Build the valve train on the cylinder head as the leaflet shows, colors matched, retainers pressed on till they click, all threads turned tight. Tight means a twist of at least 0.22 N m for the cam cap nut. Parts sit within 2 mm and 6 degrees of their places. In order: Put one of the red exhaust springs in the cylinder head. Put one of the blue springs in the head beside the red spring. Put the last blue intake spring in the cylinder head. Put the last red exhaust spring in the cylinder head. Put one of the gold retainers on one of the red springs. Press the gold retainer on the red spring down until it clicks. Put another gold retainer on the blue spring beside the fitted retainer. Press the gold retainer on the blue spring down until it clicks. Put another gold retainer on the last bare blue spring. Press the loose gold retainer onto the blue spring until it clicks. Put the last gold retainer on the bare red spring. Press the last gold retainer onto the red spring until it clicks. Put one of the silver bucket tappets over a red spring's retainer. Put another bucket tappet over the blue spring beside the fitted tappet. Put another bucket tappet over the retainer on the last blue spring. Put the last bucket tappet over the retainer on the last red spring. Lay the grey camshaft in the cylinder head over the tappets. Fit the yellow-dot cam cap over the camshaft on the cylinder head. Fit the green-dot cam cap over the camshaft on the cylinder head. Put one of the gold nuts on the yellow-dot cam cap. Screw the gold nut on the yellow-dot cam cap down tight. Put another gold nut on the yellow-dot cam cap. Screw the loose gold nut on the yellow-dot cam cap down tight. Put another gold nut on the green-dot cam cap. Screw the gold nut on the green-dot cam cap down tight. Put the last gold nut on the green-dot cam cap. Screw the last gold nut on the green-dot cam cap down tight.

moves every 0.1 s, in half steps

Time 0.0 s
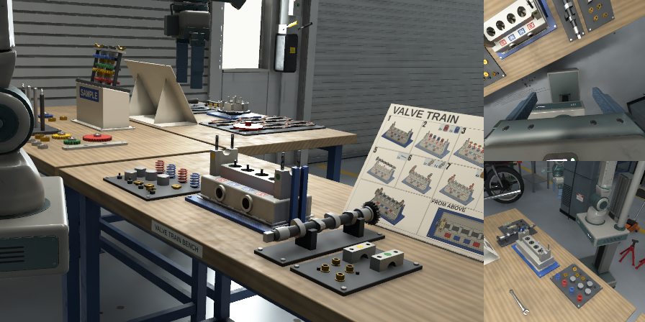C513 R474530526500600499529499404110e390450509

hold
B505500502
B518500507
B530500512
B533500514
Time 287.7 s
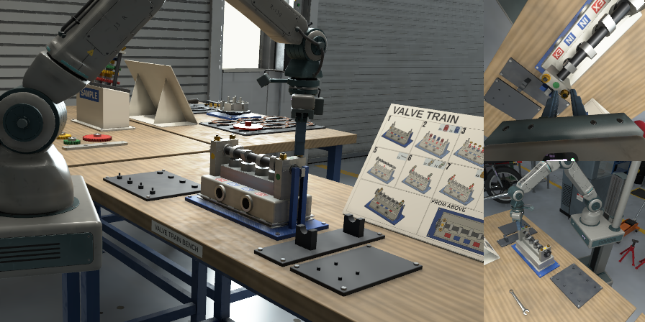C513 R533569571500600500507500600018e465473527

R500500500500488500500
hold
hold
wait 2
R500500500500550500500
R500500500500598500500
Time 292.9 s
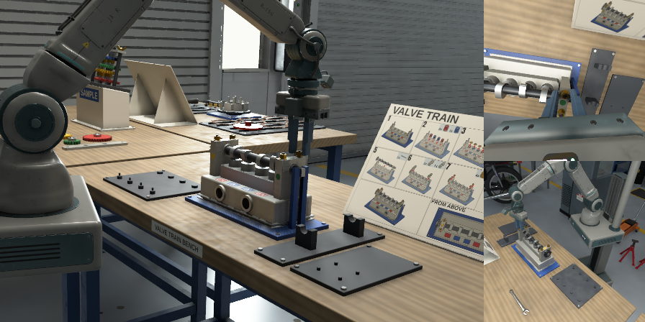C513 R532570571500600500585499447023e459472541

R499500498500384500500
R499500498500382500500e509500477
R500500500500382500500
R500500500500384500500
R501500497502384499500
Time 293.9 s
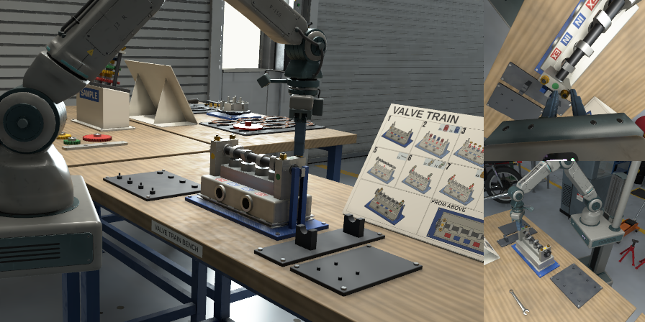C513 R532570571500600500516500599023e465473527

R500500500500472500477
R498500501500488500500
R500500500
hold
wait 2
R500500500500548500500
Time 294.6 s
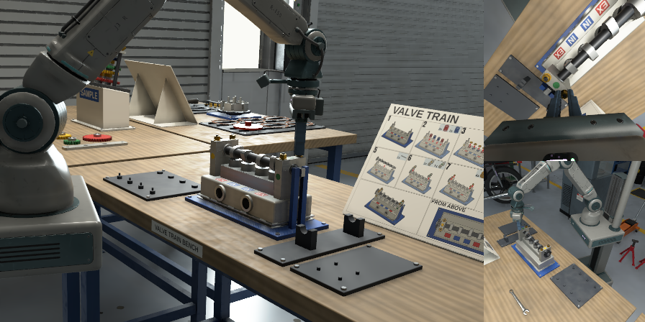C513 R532570571500600500504500600012e466474527

R500500500501598502500
R500500500500616500500
R500500500500616500500
R500500500500618500500
R499500498500618500500
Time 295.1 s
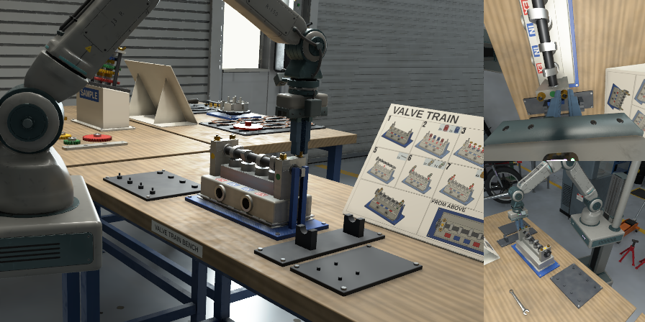C513 R532570571500600500581500558012e462472533

R499500498501616502500
R499500498499616503500
R499500498499618503500e487500535
R499500498499618503500
R499500498499616503500
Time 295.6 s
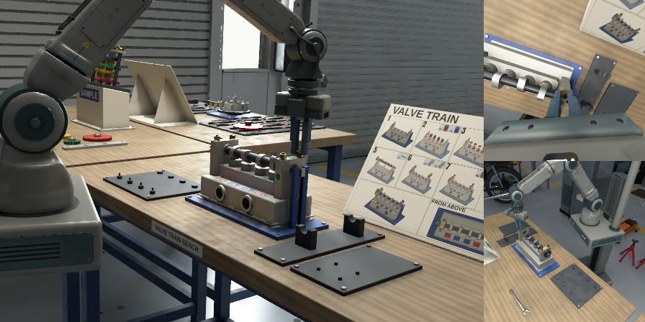C513 R533570571500600500588500452012e459472541

R499500498499616503500
R499500498500618500500
R497500499500618500500
R497500499501616502500
R498500501501616502500
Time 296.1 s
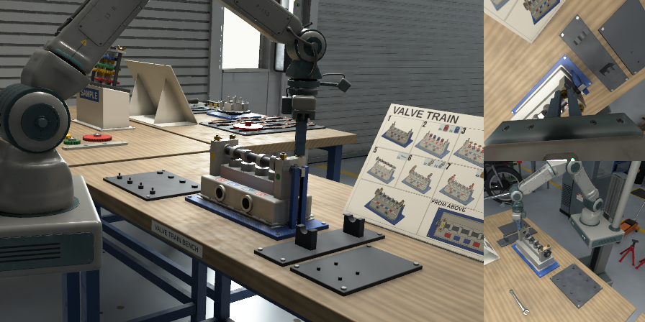C513 R533570571501600500496500400012e455472549

R498500501499616503500
R497500502499616503500
R497500502501616502500
R499500503501616502500e488512536
R499500503501618502500
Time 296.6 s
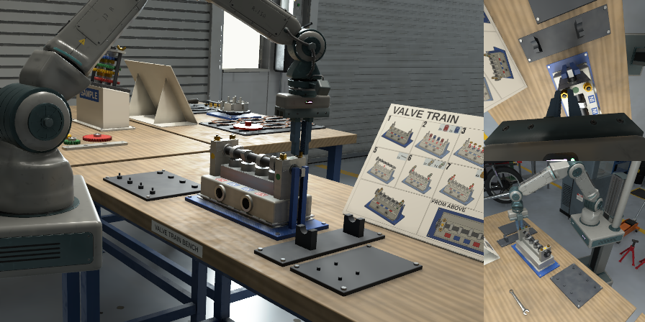C513 R533570571500600500405500469012e453475557

R499500503501614502500
R499500503501598502500
R499500503501578502500
R499500503500552500500
R499500503500528500511
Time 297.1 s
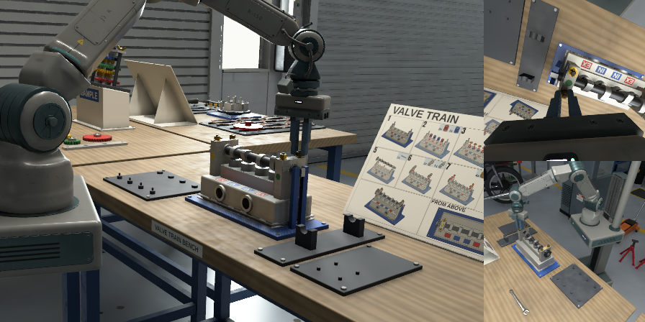C513 R532570571500600500413500549012e450478564

hold
R501500502500502500500
hold
R501502497
hold
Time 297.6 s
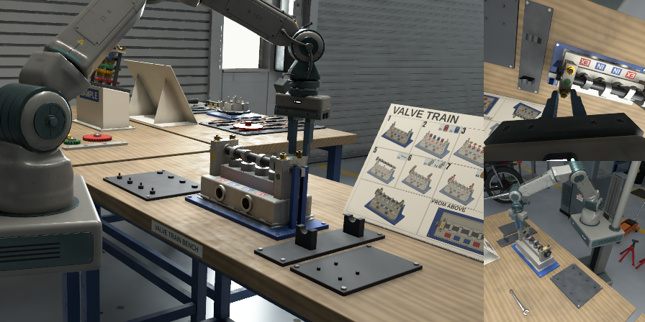C513 R532570571500600500415500553023e450478564

hold
hold
R500498500500452500500
R500498500500402500500
R501498497500384500500
R501500497501382497500
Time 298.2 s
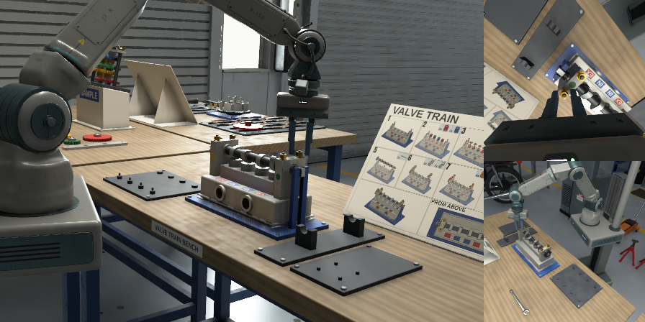C513 R532570571499600500400499498023e452476559

R500500500501382497500
R500498500500384500500
R500500500500384500500
R498500501499382498500
R498498501499382498500
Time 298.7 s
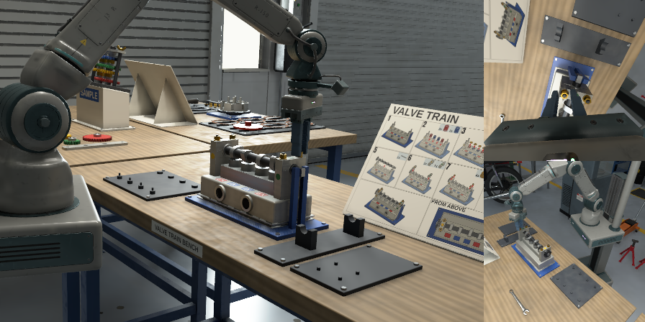C513 R532570571500600500458500409023e455473551

R500500500500384500500
R502500499500384500500e509498477
R500500500502382499500
R498498501502382499500
R499500498499384498500
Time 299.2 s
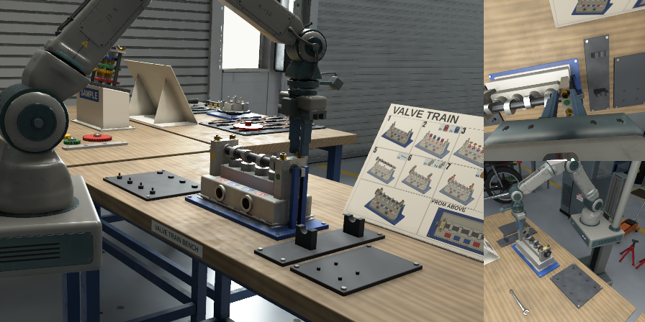C513 R532570571500600500563500422023e458472543

R500500500499384498500
R500500500500384500500
R502500499500384500500
R500500500500382500500
R499500498499382498500
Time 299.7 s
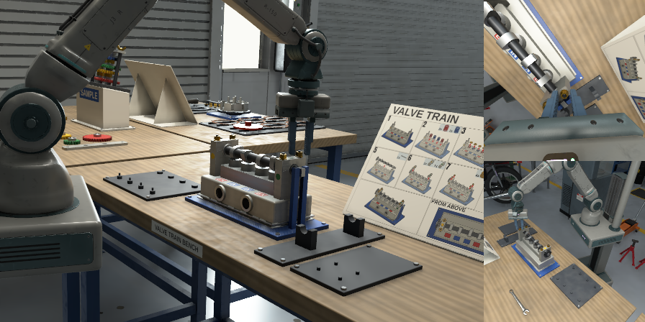C513 R533570571500600500599500511023e462472536

R501500497501384497500
R500500500500384500500
R500500500500386500500
R500500500500402500500
R499500498500422500500
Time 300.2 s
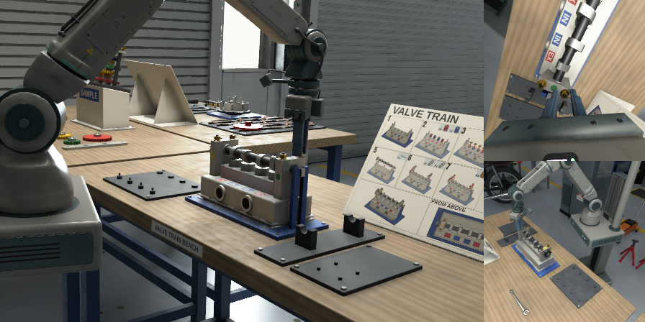C513 R533570571500600500530500595023e465473528

R500500500500448500500
R500500500500472500477
R498500501502488499500
hold
R500500500500500500500
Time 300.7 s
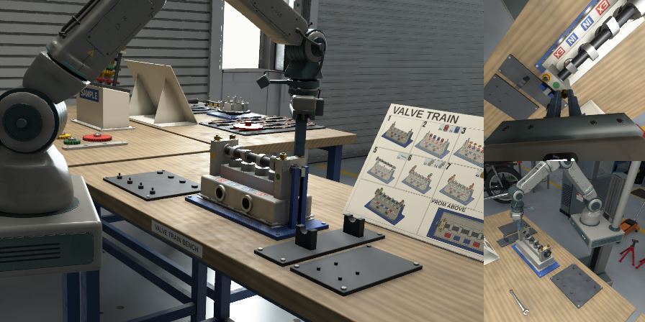C513 R533570571500600500503500600012e466474526

R498500501
hold
hold
R498500501500546500500
R498500501501594502500
R498500501501610502500
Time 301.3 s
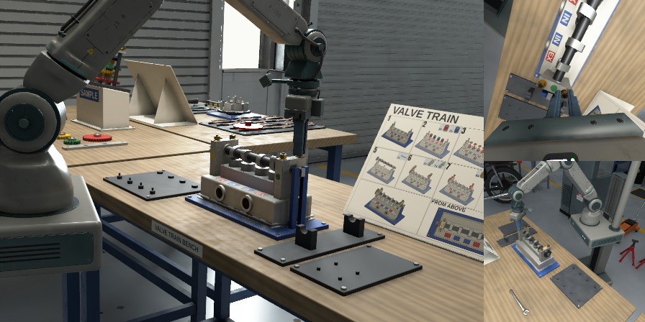C513 R533570571500600500537500593012e465473528

R498500501501610502500
R498500501500610500500e484496534
R498500501501612502500
R498500501501612502500
R498500501499610503500
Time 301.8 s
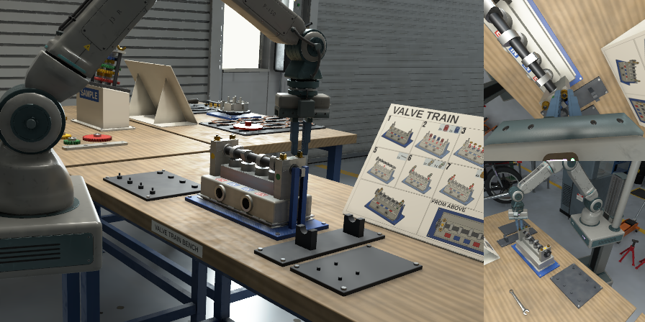C513 R533570571501600500600499504012e461472536

R498500501499610503500
R498500501501610502500
R498500501501610502500
R498500501501610502500
R498500501501610502500
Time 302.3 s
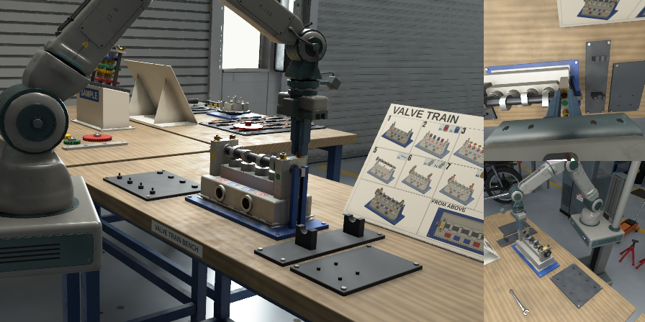C513 R533570571501600500554499416012e458472543

R498500501501610502500
R498500501501610502500
R498500501501612502500
R498500501502612503500e490508533
R498500501502610503500
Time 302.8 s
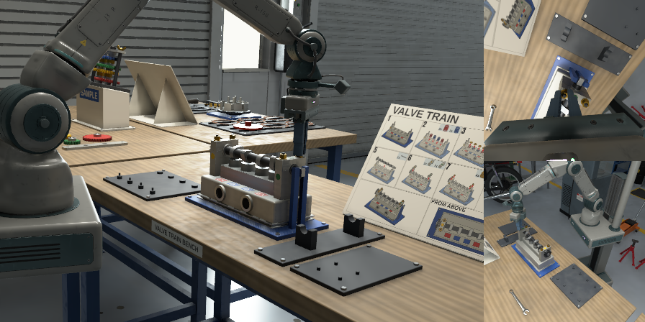C513 R533570571500600500453500412012e455473551

R498500501501610502500
R498500501501608502500
R499500503501598502500
R499500503501586502500
R499500503501572502500
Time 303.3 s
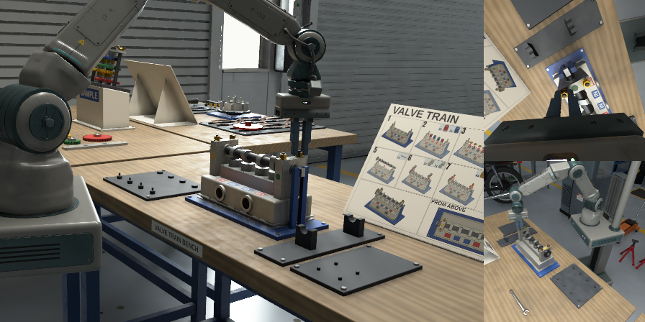C513 R532570571500600500402500482012e452475558

R499500503501560502500
R499500503500548500500
R500500500500534500500
R500500500500518500500
hold
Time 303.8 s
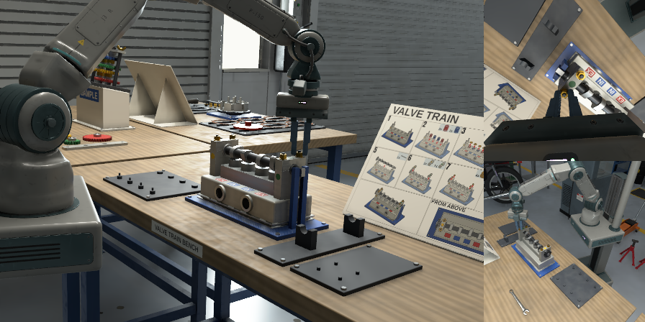C513 R533570571500600500401500513013e451476560

R499500498
hold
R499500498500502500510
hold
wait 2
R500498500
